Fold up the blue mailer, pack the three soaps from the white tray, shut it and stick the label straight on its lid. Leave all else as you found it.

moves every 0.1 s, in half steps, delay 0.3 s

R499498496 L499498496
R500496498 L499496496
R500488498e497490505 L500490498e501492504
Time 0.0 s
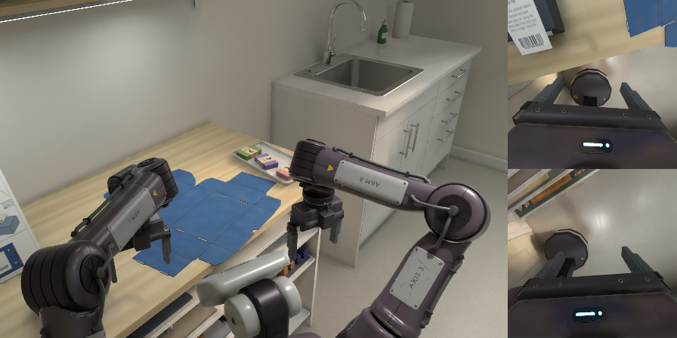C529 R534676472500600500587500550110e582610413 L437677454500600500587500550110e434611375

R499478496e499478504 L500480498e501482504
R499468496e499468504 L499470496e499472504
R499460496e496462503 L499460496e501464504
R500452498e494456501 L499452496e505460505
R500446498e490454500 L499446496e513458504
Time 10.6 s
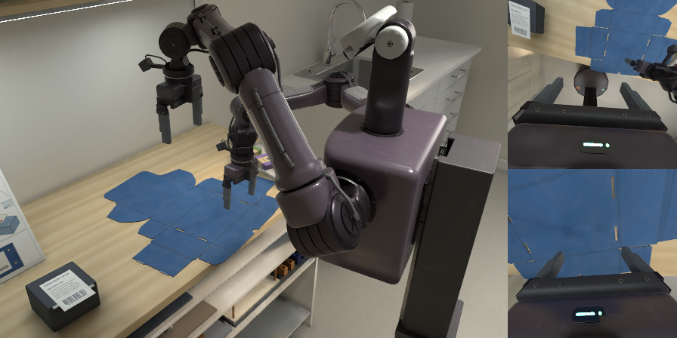C529 R489700562495600493560508579110e562617583 L457620511500600500549500587110e494554441

B508468520
B507473517
B505478513
B504484510
B503489507
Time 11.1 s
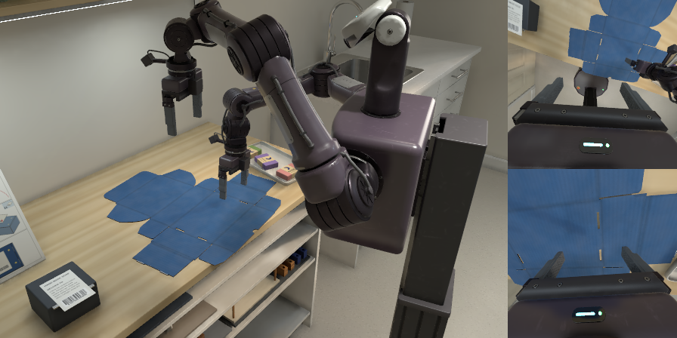C529 R484700576496600493552508585110e555617604 L457619522500600500541500591110e501554456

B501494504
hold
hold
hold
hold
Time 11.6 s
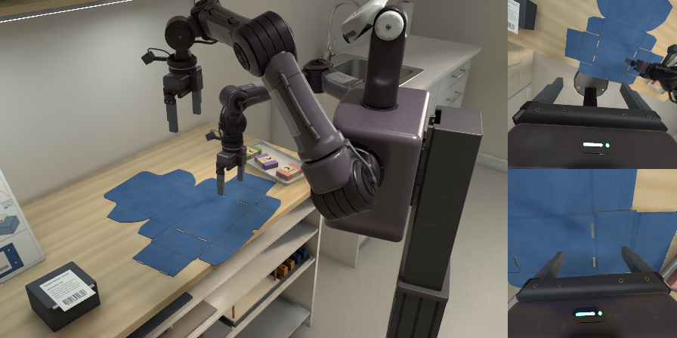C529 R482701581496600493549508586110e552617611 L457620526500600500537500593110e503554461

hold
hold
L502504498
L498514498500502500500
L492532501500506500500
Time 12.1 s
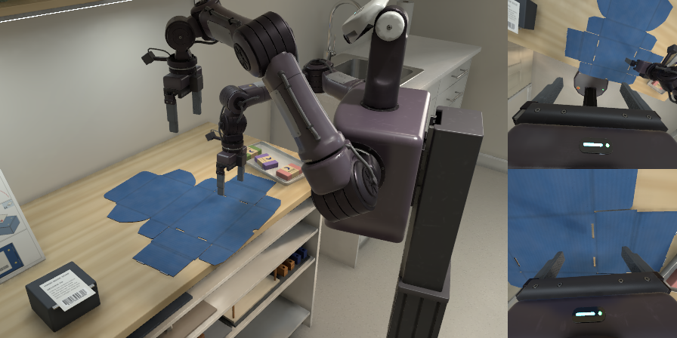C529 R482700581496600493549508587110e552617611 L457620526500600500537500593110e503554462

L489550506500508498500
L486566511500508498500e454540513
L484578513502510498500e443552511
L487590515502512498500e441560509
L490600514504512499500e441566509
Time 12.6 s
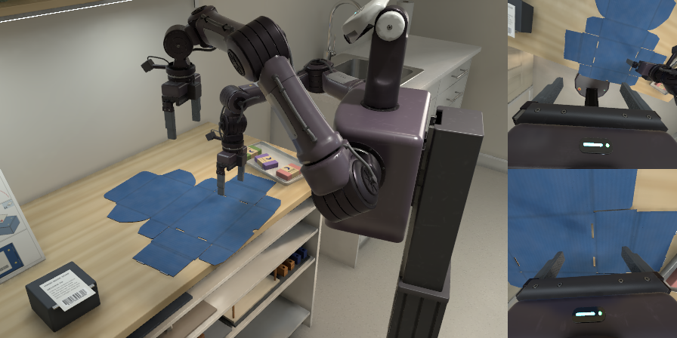C529 R482700581496600493549508587110e552617611 L455626527501600499541500591110e499557462

L492606514504510499500e442574505
L494610513504510499500e444584507
L498610511506508499500e448588504
L501610508506506499500e455590498
L505604503506504499500e463588497
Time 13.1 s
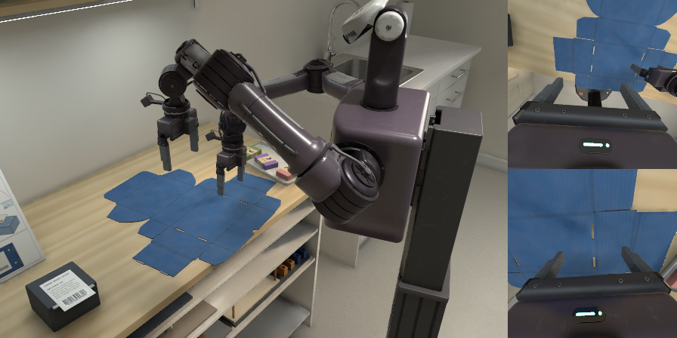C529 R482701581496600493549508587110e552617611 L451653532503600501550498587110e484573464

L508598499506502499500e469590496
L509588496e477584494
L509578494e485572497
L509566492502498502500e491560498
L509552492e493552493
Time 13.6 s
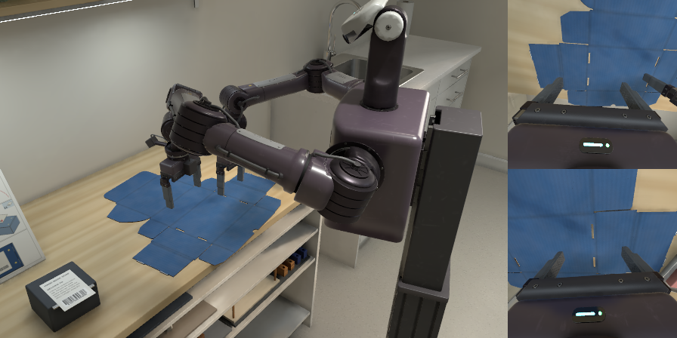C529 R482700581496600493549508587110e552617611 L451682535505600505554493584110e472597462

L507534493e498538498
L503520493
L501508496
hold
hold
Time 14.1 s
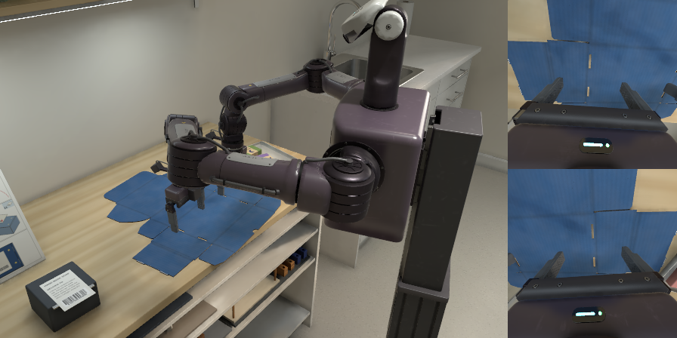C529 R482700581496600493549508586110e552617611 L453700534504600506554493584110e469612460

hold
hold
L503496493
L505496493
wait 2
R504504497502500500460 L501506494498498500460
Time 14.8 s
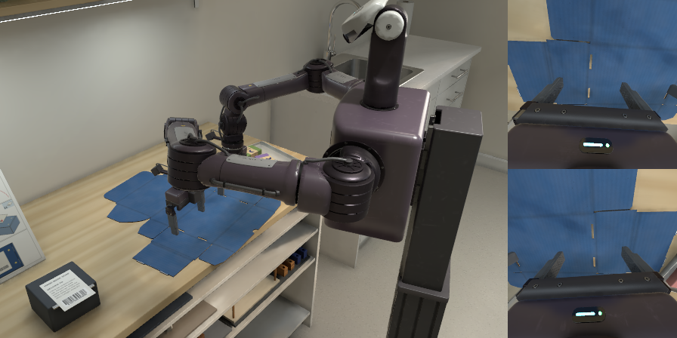C529 R482701581496600493549508587110e552617611 L453701533504600506554493584110e468613459

R506512499504502497460e489496494 L500512492498498500460e501498508
R508514499506502497460e487492494 L500514490496498503460e505492513
R508512499506502497500e487494494 L502512489496500503500e505494513
R508514499506502497465e486498492 L502514491496500503500
R508514499506502497500e484496493 L500514490496498503461
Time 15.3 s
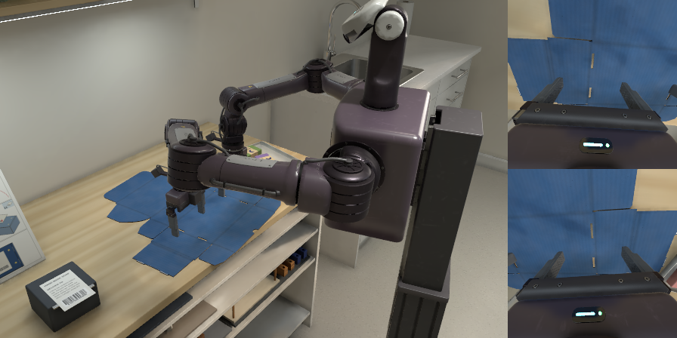C529 R483702581497600494550507586109e552617611 L453702532504600505553494585110e468613459

R508514499504502497500e485496495 L500514490496498503500
R508514499504502497500e487498494 L500516490496500503500
R506524499e487504494 L503524493
R502532498e486510492 L503532495
R495520497 L497520494500498500500
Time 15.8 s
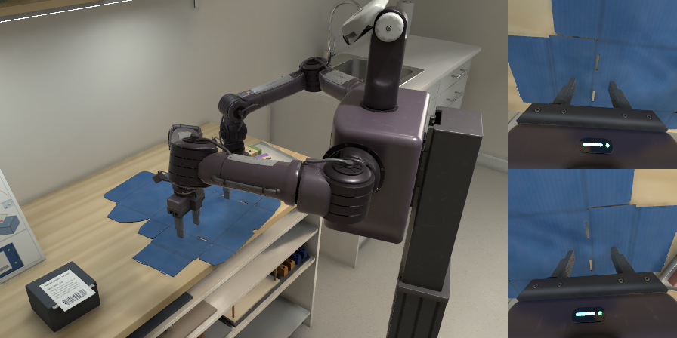C529 R484706581500600499552501586061e549615610 L453706530501600501552498585060e469613461

R486508492500498502500 L488508492
R469508488 L477508484500496500500
R456510484500496500500 L465508478500494500500
R452510483500494500500 L461508475500494500500
R454506484500494500500 L463506477500496500500
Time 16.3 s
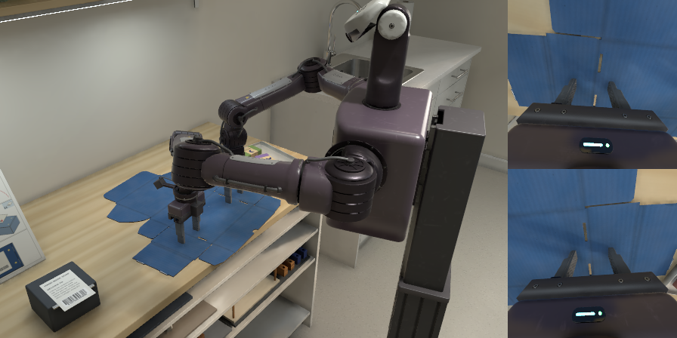C529 R484710581500600500552500585060e547616608 L453711530500600500552500586060e469615462

R471494489 L479492484500496500500
R494478499e496478499 L489476486502498500500
R521466525496500503500e528466519 L487460464507502497500
R544462549493500505500e558476536 L477452431511502496500
R554466559491502506500e573486541 L469464414509502496500
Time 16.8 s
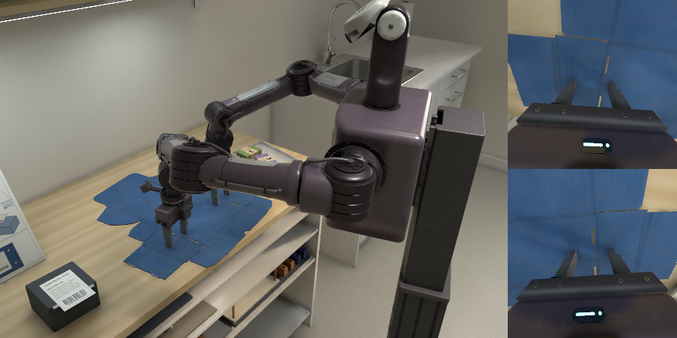C529 R474710578500600500548500587059e538616603 L445710525500600500548500588060e469615460

R550470562493502505500 L461478412506502497500
R545486567 L455496411504500497500
R542498571498500500500 L456504419e501496453
R542502573 L474504448
R539502568 L492498481
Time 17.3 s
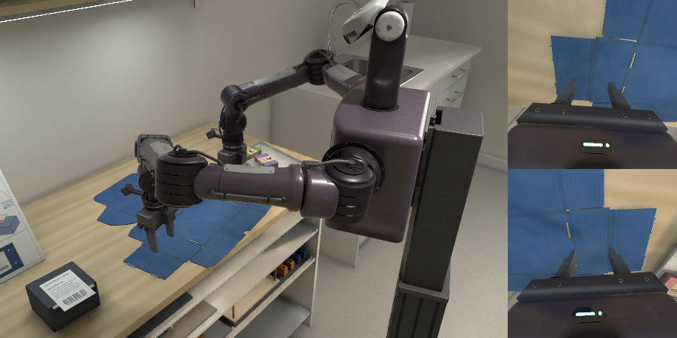C529 R484702590496600494549507587059e555610612 L437701508504600507549492587060e465610439

R528502541
R511500514
hold
hold
hold
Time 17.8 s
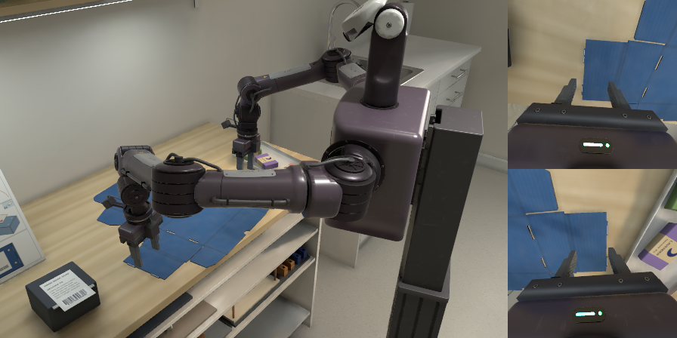C529 R494702608496600493549508587059e567610616 L430702496504600508549491587060e466609431

hold
L504500499
hold
L502500500
hold
